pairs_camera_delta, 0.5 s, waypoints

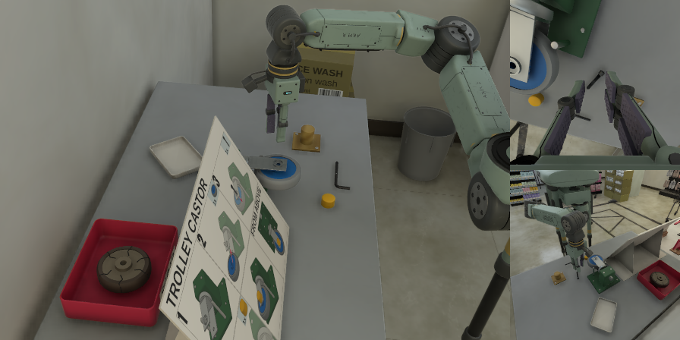R 53 -91 1256, -3 78 63, -25 -62 75, 28. Base. Camera 1653, 3 -77 -63

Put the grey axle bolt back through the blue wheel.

position x=-2 y=+26 z=+44 rotation rx=-1.2 ry=+27.6 rz=+22.3 | base forward=+0 left=+0 turn_left=+0.0
